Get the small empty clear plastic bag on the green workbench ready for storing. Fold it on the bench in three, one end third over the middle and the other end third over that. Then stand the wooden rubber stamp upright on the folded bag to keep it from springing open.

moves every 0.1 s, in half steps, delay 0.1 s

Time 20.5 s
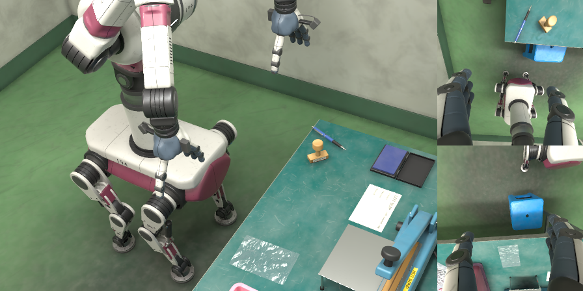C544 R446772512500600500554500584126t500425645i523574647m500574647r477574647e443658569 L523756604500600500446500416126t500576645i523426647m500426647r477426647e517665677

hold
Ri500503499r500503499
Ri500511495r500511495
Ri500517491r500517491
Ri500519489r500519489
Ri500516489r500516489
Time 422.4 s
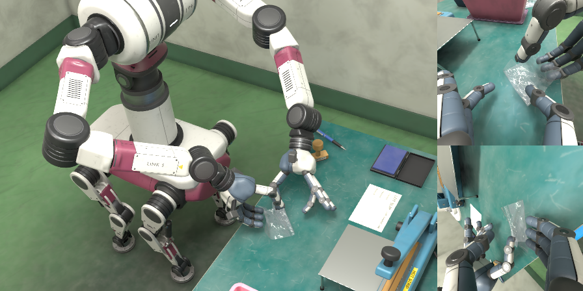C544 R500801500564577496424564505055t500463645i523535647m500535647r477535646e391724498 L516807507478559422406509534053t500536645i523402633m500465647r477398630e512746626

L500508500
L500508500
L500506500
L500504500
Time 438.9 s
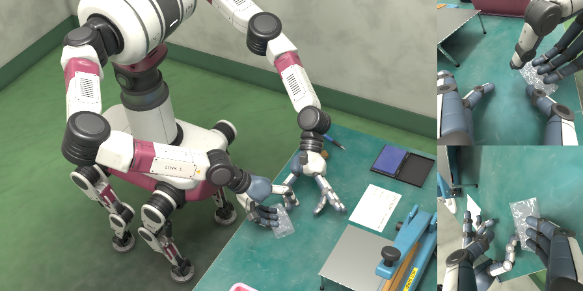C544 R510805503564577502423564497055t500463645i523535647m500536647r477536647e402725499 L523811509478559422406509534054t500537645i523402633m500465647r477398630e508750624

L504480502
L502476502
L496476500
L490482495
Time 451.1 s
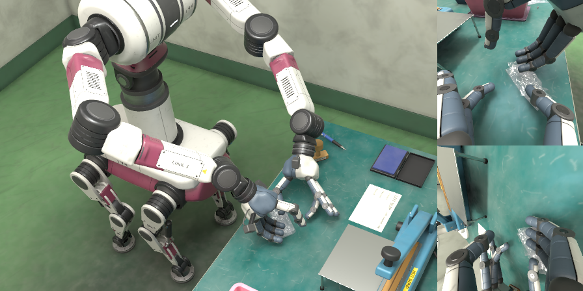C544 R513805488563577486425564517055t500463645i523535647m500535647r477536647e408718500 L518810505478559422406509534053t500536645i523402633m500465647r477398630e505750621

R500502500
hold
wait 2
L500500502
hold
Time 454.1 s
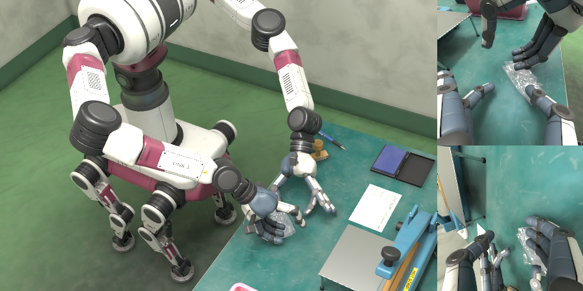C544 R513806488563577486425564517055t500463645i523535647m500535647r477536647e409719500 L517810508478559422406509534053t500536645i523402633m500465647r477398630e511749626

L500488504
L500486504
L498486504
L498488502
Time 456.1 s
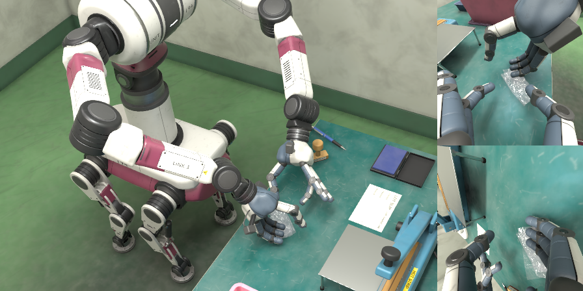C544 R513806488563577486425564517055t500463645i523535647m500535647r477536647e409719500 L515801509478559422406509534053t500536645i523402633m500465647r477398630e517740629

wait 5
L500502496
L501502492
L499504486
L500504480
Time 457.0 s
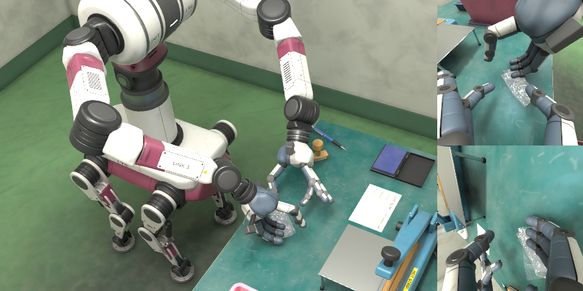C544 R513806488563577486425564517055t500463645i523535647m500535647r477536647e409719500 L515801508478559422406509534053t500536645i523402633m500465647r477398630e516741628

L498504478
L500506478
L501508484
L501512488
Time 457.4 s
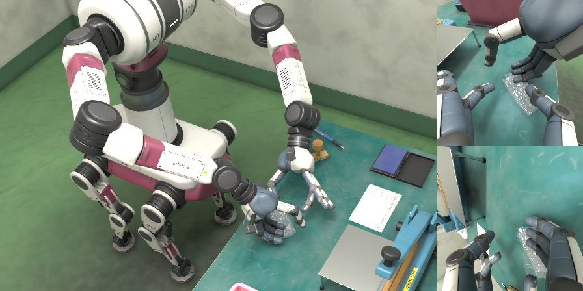C544 R513806488563577486425564517055t500463645i523535647m500535647r477536647e409719500 L515802504478559422406509534053t500536645i523402633m500465647r477398630e510743623

L501512494
L500510498
hold
L500502500
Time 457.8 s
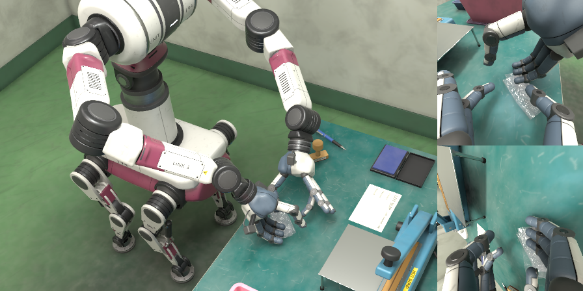C544 R513806488563577486425564517055t500463645i523535647m500535647r477536647e409719500 L515804503478559422406509534053t500536645i523402633m500465647r477398630e507746621

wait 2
L500502500
hold
L502504502
L502504504
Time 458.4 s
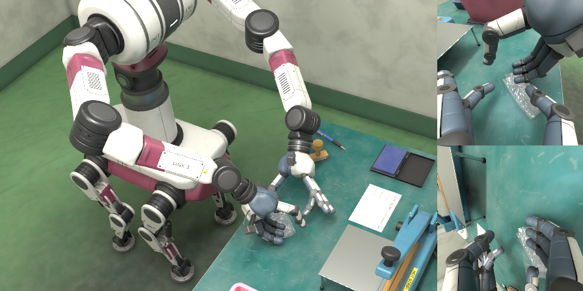C544 R513806488563577486425564517055t500463645i523535647m500535647r477536647e409719500 L515805503478559422406509534053t500536645i523402633m500465647r477398630e506746621

L502506504
L502506502
L502508502
L502506504
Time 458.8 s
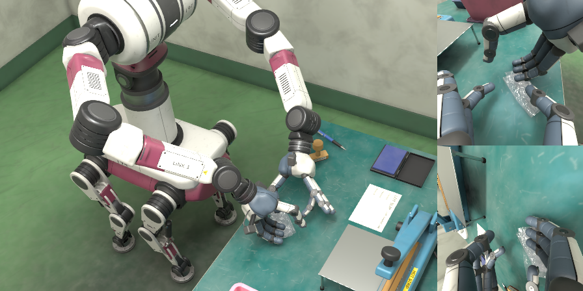C544 R513806488563577486425564517055t500463645i523535647m500535647r477536647e409719500 L515806504478559422406509534053t500536645i523402633m500465647r477398630e507747621

L502506504
L504506504
L502506504
L502506504
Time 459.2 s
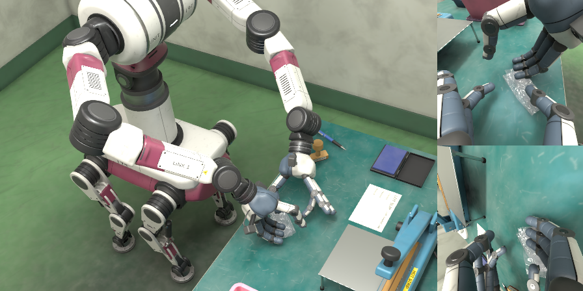C544 R513806488563577486425564517055t500463645i523535647m500535647r477536647e409719500 L516807504478559422406509534053t500536645i523402633m500465647r477398630e507748622

L502508504
L502506504
L500506504
L500506504
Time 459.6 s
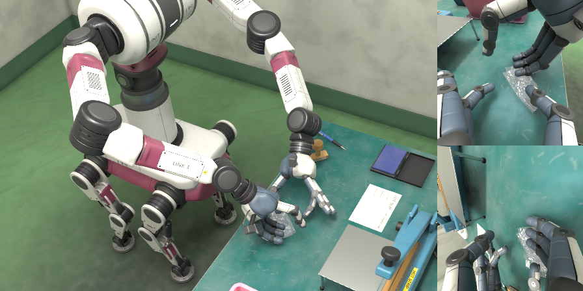C544 R513806488563577486425564517055t500463645i523535647m500535647r477536647e409719500 L516809505478559422406509534053t500536645i523402633m500465647r477398630e507748623

L500506504
L500506504
hold
L500502502
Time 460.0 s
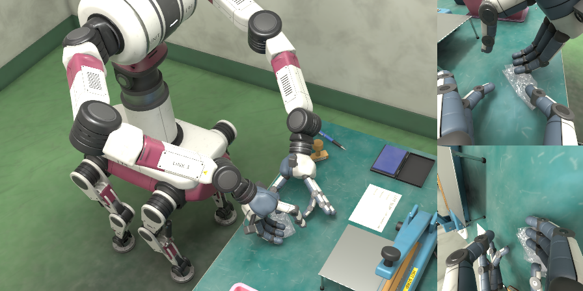C544 R513806488563577486425564517055t500463645i523535647m500535647r477536647e409719500 L516810506478559422406509533053t500536645i523402633m500465647r477398630e508749624

hold
hold
hold
R500498500
Re498504500
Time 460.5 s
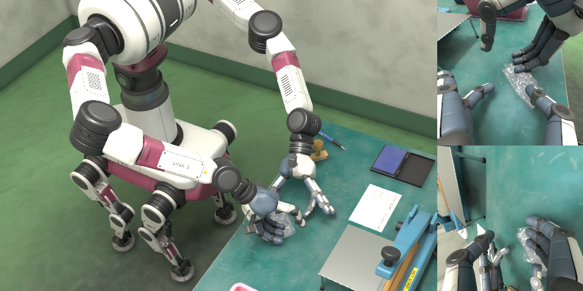C544 R513806488563577486425564517055t500463645i523535647m500535647r477536647e409719500 L516810506478559422406509534053t500536645i523402633m500465647r477398630e508749624

R500496498
R500494498
R502496496
R502498496
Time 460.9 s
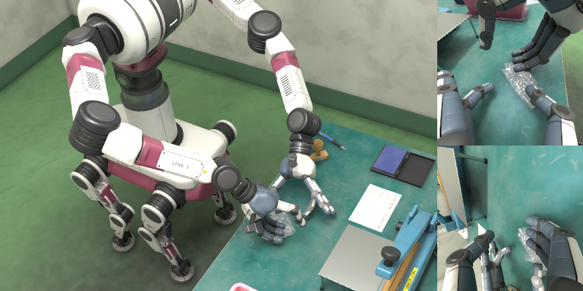C544 R513805488563577486425564517055t500463645i523535647m500535647r477536647e408719500 L516810506478559422406509534053t500536645i523402633m500465647r477398630e508749624

R503498494
R501498492
R501500494
R500504496
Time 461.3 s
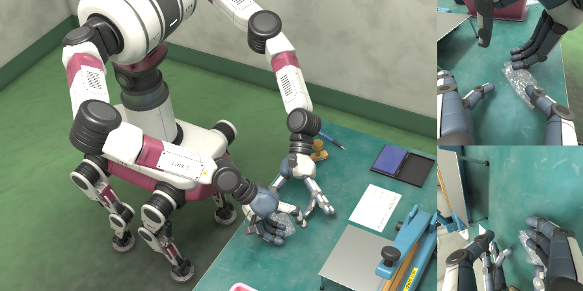C544 R513804487563577486425564517055t500463645i523535647m500535647r477536647e409718501 L516810506478559422406509534053t500536645i523402633m500465647r477398630e508749624

R502506496
R502506496
R500504498r500499500
R500504500
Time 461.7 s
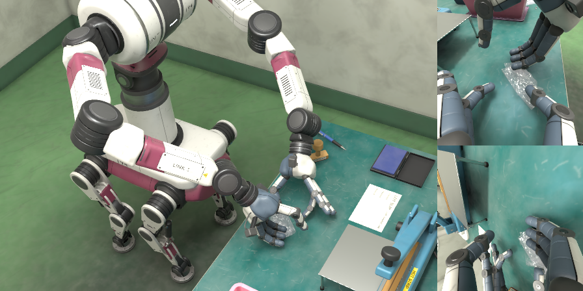C544 R513805486563577486425564517055t500463645i523535647m500535647r477536647e410719501 L516810506478559422406509534053t500536645i523402633m500465647r477398630e508749624

R500502500
hold
hold
L500500502
L502498504
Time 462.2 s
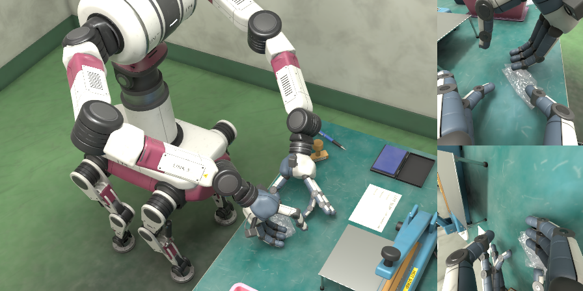C544 R513806486563577486425564517055t500463645i523535647m500535647r477535647e410719501 L516810506478559422406509534053t500536645i523402633m500465647r477398630e508749624

L501494506
L501490508
L501490508
L501490510
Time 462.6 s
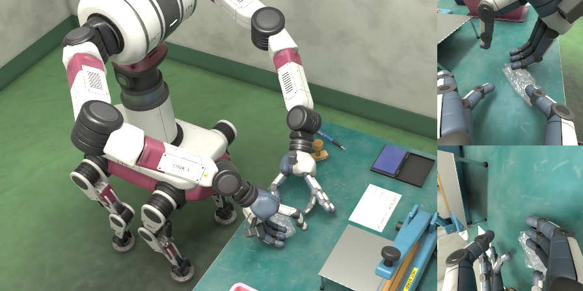C544 R513806486563577486425564517055t500463645i523535647m500535647r477535647e410719501 L516809508478559422406509533053t500536645i523402633m500465647r477398630e511747625

L501488508
L500486504
L498488502
L498488502
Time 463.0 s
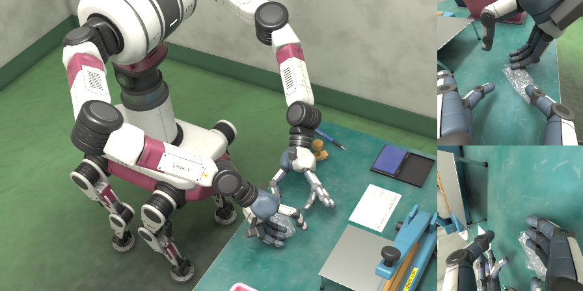C544 R513806486563577486425564517055t500463645i523535647m500535647r477535647e410719501 L516806509478559422406509533053t500536645i523402633m500465647r477398630e514745628

L496486502
L496486500
L496486500
L498486500
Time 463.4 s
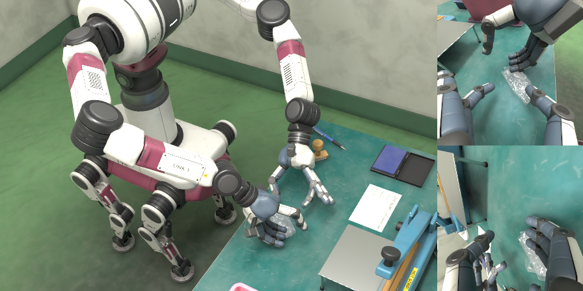C544 R513806486563577486425564517055t500463645i523535647m500535647r477535647e410719501 L516803509478559422406509534053t500536645i523402633m500465647r477398630e515742628

L498486502
L498488502
L498490500
L498494500
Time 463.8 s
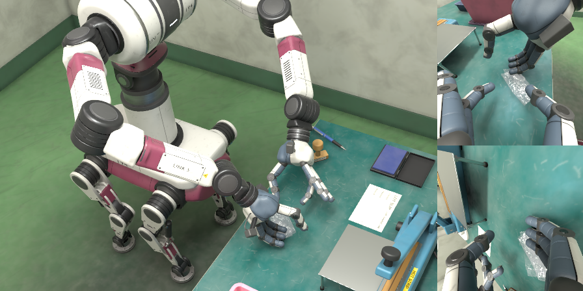C544 R513806486563577486425564517055t500463645i523535647m500535647r477535647e410719501 L515800510478559422406509533053t500536645i523402633m500465647r477398630e517739629

L498496500
hold
hold
hold
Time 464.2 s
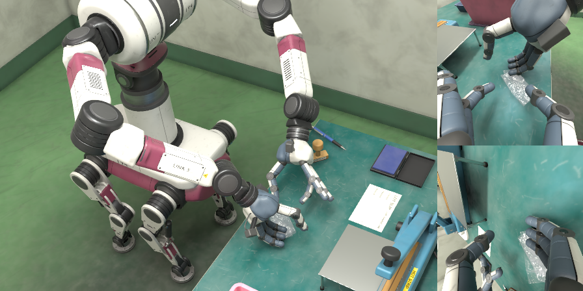C544 R513806486563577486425564517055t500463645i523535647m500535647r477535647e410719501 L515800509478559422406509534053t500536645i523402633m500465647r477398630e517738629

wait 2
Le500488496
Le499476492
Le497472490
Le495474488
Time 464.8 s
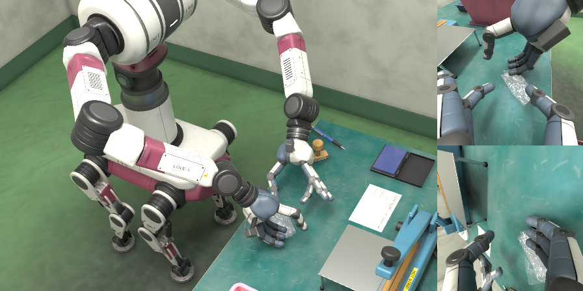C544 R513806486563577486425564517055t500463645i523535647m500535647r477535647e410719501 L515800509478559422406509533053t500536645i523402633m500465647r477398630e517736628

Le493476487
L500500500e491478487
Le491480489
Le489480487
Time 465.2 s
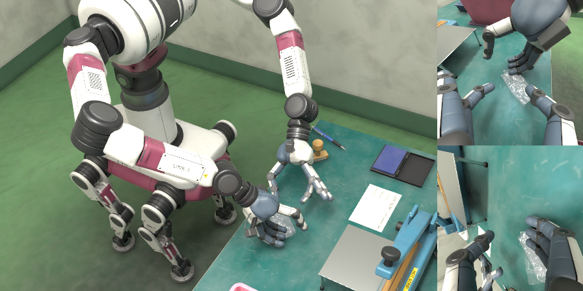C544 R513806486563577486425564517055t500463645i523535647m500535647r477535647e409719501 L515800509478559422406509534053t500536645i523402633m500465647r477398630e516731626

Le489480487
Lt500501500m500499500e489480487
L500494504
L503484508
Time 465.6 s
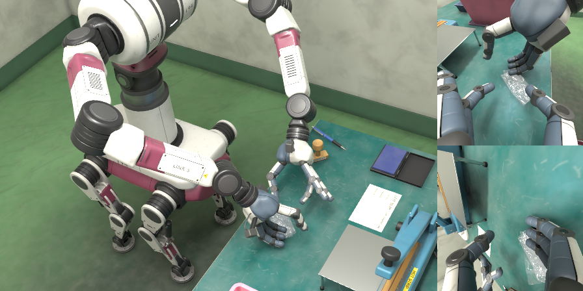C544 R513806486563577486425564517055t500463645i523535647m500535647r477535647e410719501 L515800510478559422406509534054t500537645i523402633m500465647r477398630e513727623

L505470516
L506454523
L506450527500496502500
L503454530500490502500
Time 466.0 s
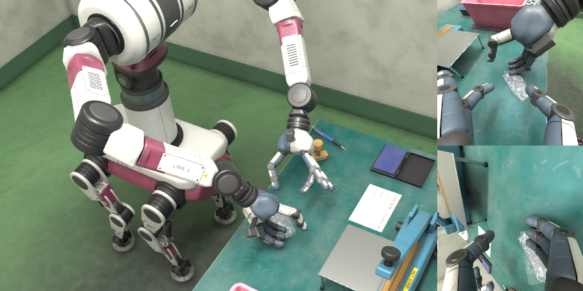C544 R513806486563577486425564517055t500463645i523535647m500535647r477535647e409719501 L516792513478559422406509533055t500537645i523402633m500465647r477398630e517720626

L501466534502480502500
L497476538502472504500
L495484540502466504500
L495486540502464504500
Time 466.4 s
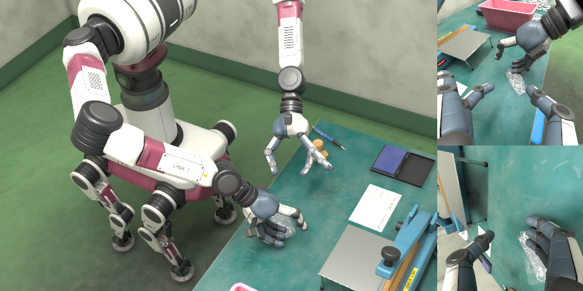C544 R513806486563577486425564517055t500463645i523535647m500535647r477535647e410719501 L516786521490559420402507517055t500537645i523402633m500465647r477398630e521709633

L495488538502462504500e512478525
L495488538502462504500i500498498
L495488538502462504500
L495486538502462504500
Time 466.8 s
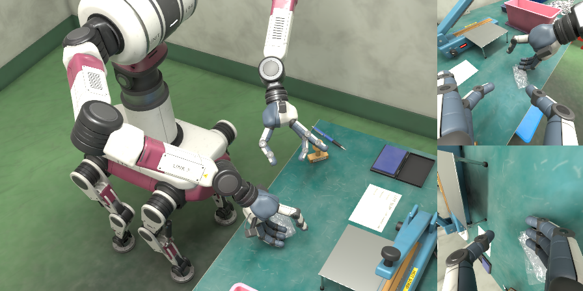C544 R513806486563577486425564517055t500463645i523535647m500535647r477535647e410719501 L516783529511560421401504489055t500537645i523403634m500465647r477398630e524703639

L495486538502462504500i500497498
L495488538502462504500
L497492536502462502500i500496497
L497496534500462502500i500495496
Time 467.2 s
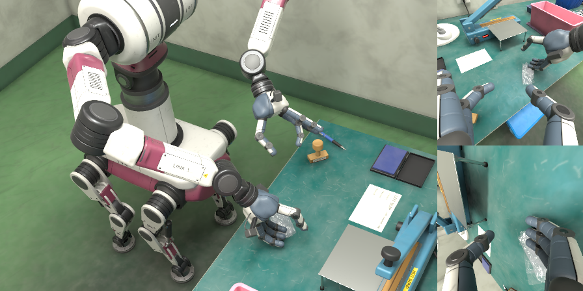C544 R513806486563577486425564517055t500463645i523535647m500535647r477535647e410719501 L515780538531561427408501462055t500537645i523401633m500465647r477398630e524700640

L497500530500462502500
L499504530500460500500
L501506530500460500500
L500506528500462500500
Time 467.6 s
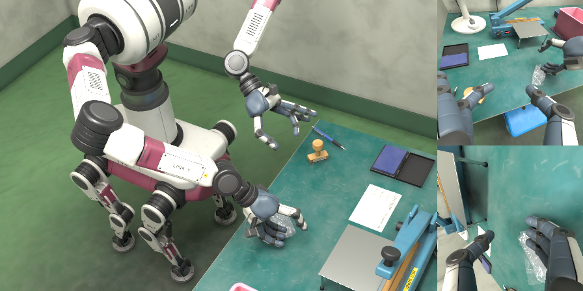C544 R513806486563577486425564517055t500463645i523535647m500535647r477535647e410719501 L515780545550561439422500437055t500537645i523398629m500465647r477398630e521699637

L502506528500462500500
L502506528502460500500
L502508528502460500500
L501508530500462500500
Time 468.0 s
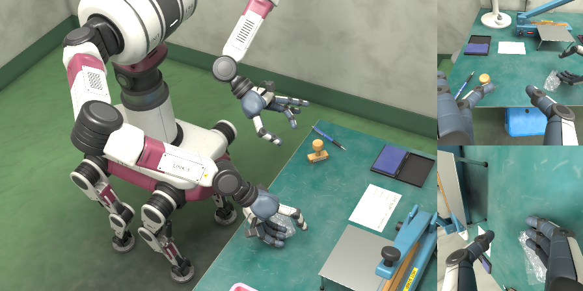C544 R513806486563577486425564517055t500463645i523535647m500535647r477535647e410719501 L516781552565562455443500418055t500537645i523397629m500465647r477398630e518701632

L504508528500462498500
L508510527500462498500
L516520519500464500500
L531532515500468500500
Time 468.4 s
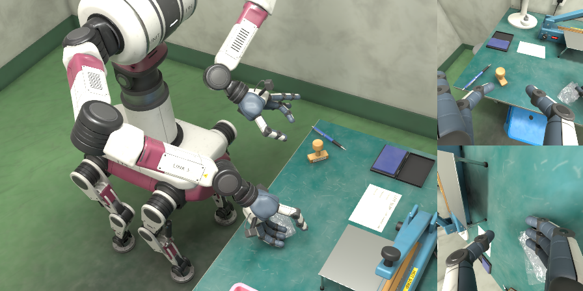C544 R513806486563577486425564517055t500463645i523535647m500535647r477535647e410719501 L517783558575561475468500405055t500537645i523397629m500465647r477398630e514704627

L540536507500476500500
L538536503500484500500
L530530499500492500500
L520522498
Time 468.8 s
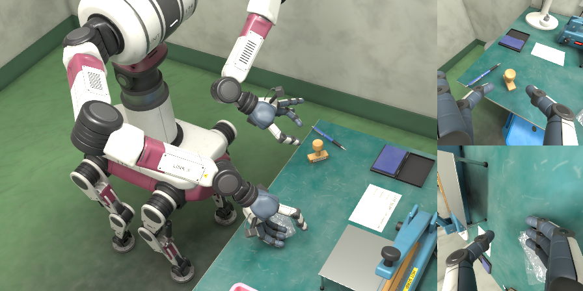C544 R513806486563577486425564517055t500463645i523535647m500535647r477535647e410719501 L525791560578561487484500401055t500537645i523397629m500465647r477398630e514711624

L510512499
L504504500
hold
hold
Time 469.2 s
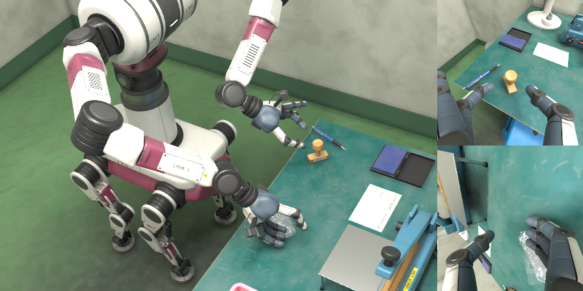C544 R513806486563577486425564517055t500463645i523535647m500535647r477535647e410719501 L527793559578561487484500401055t500537645i523397629m500465647r477398630e514713624

L504504498t500496500m500504500r500499499
L510508497t500493499i500502501m500511498r500500499
L518514496t500497500i500501500m500503500r500499499
L525518494t500491499i500501501m500512498r500499499
L527520492t500500501i500498499m500498501
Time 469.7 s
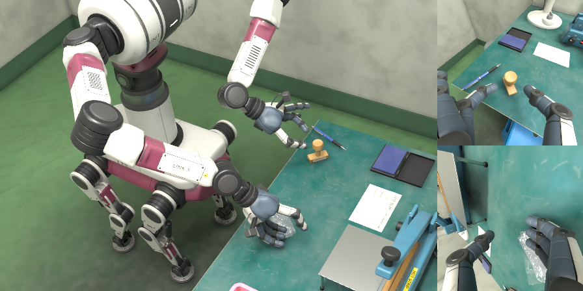C544 R513806486563577486425564517055t500463645i523535647m500535647r477535647e410719501 L529795559578561488484500401044t500533644i523399630m500471646r477400632e514714624

L525520494r500496496
L522518496
L520516498
L516510497t500501500r500497498
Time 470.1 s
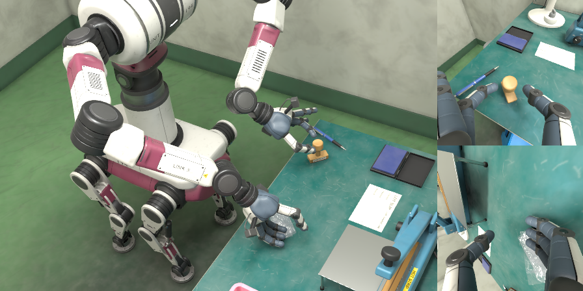C544 R513806486563577486425564517055t500463645i523535647m500535647r477535647e410719501 L534799558578561488484500401044t500532645i523397629m500470647r477400631e515718625

L510506499
hold
L500502500
hold
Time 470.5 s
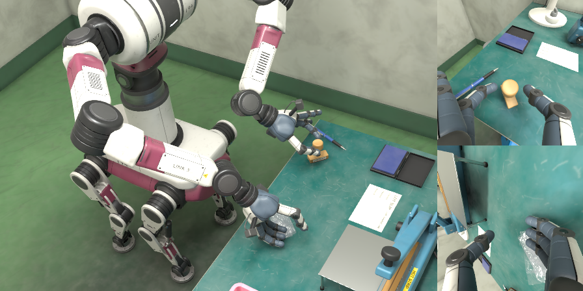C544 R513806486563577486425564517055t500463645i523535647m500535647r477535647e410719501 L537801557578561487484500401045t500533645i523397629m500470647r477398629e515719625

hold
Lt500495500m500504500
Lt500494500m500505500
Lm500505500
Lt500494500m500505500
Lt500494500m500505500
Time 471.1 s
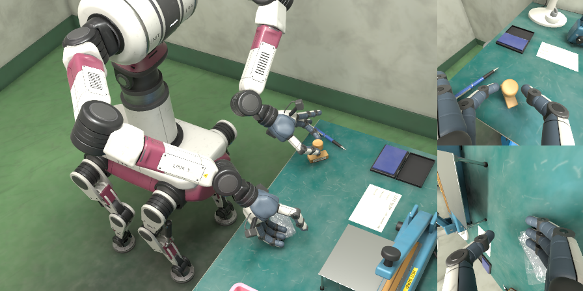C544 R513806486563577486425564517055t500463645i523535647m500535647r477535647e410719501 L537801557578561487484500401037t500528645i523397629m500474647r477397629e515719625

Lt500494500m500505500
Lt500494500m500505500
Lt500494500m500505500
Lt500497499m500504499r500501501
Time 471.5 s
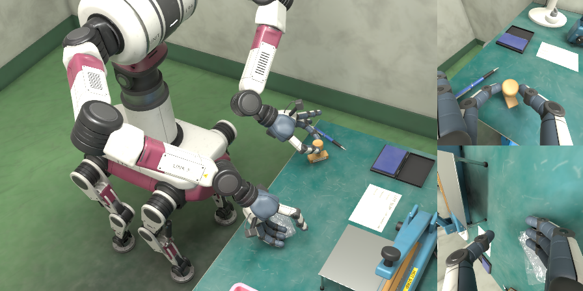C544 R513806486563577486425564517055t500463645i523535647m500535647r477535647e410719501 L537801557578561487484500401026t500522646i523397629m500478647r477397629e515719625

Lt500495498i500503502m500509497r500504504
Lt500493497i500507506m500513495r500506505
Lm500512496r500506505
Lt500491497i500506505m500513496r500506505
Li500506505r500506505
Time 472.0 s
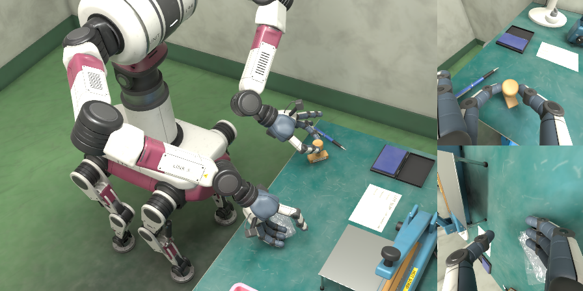C544 R513806486563577486425564517055t500463645i523535647m500535647r477535647e410719501 L537801557578561487484500401024t500521645i523402633m500480646r477403634e515719625

Li500507505r500507505
L500498500
L500492500
L500484498500502500500i500504503r500504502
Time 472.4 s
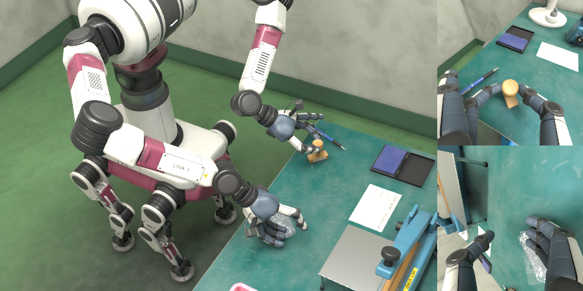C544 R513806486563577486425564517055t500463645i523535647m500535647r477535647e410719501 L537801557578561487484500401024t500521645i523410639m500480646r477410639e515719625

L498476498500504500500
L498470498500504500500r500504502
L498472498i500499499r500505503
L500478498500502500500
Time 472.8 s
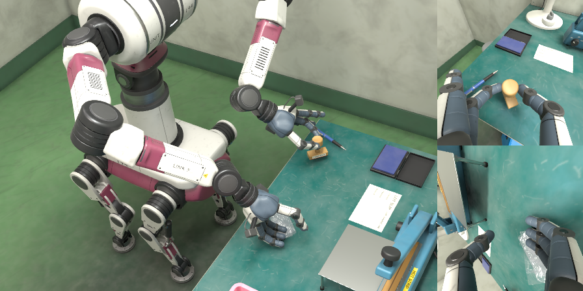C544 R513806486563577486425564517055t500463645i523535647m500535647r477535647e410719501 L536796557578561486482500402024t500521645i523413641m500480646r477414642e516715626

hold
hold
hold
Le509518509
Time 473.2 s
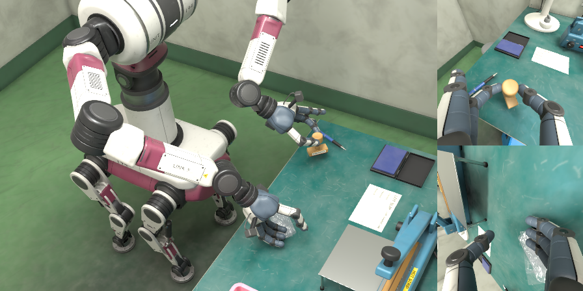C544 R513806486563577486425564517055t500463645i523535647m500535647r477535647e410719501 L536793557578561485481500402024t500521645i523415643m500480646r477418644e516713627

L498500500e524548520
Le530570529
Le526578530
Le518578530
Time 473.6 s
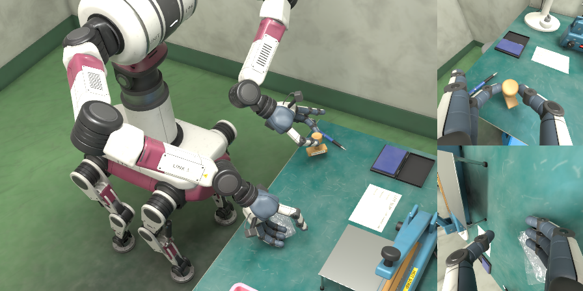C544 R513806486563577486425564517055t500463645i523535647m500535647r477535647e410719501 L536793557577562485481500402024t500521645i523415643m500480646r477418644e520722630

L500500500e510578527
L500500498500504498500e506550519
L497498494500510498500e505510508
L487494485500520498500
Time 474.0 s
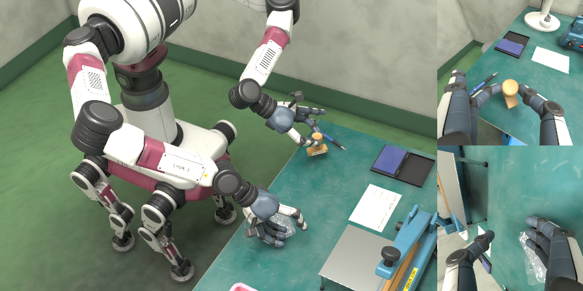C544 R513806486563577486425564517055t500463645i523535647m500535647r477535647e410719501 L536793556577562485480500402024t500521645i523415643m500480646r477418644e523736635

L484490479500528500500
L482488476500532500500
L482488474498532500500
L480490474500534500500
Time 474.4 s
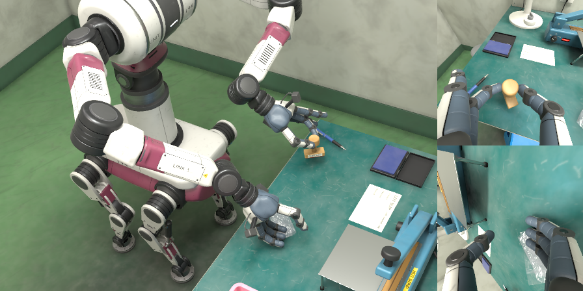C544 R513806486563577486425564517055t500463645i523535647m500535647r477535647e409719501 L533791552574561471463501407024t500521645i523415643m500480646r477418644e525733637

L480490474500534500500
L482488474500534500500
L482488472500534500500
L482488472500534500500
